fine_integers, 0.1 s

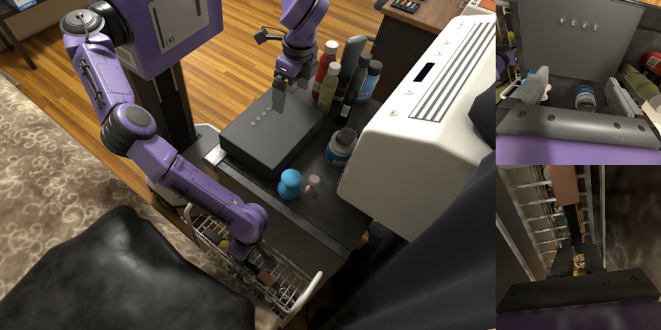R 616 -325 645, 1 -14 -99, 3 -99 14, 21. L 522 -23 998, 0 0 -100, 0 100 0, 94. Camera 792 -515 1525, -35 42 -84, 77 64 0
61596,-32524,64518,29985,501,46,2131,52221,-2262,99832,4,31414,3,9400

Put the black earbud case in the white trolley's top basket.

61611,-31175,69898,30053,481,383,2131,48802,783,99917,4,31406,10,9400
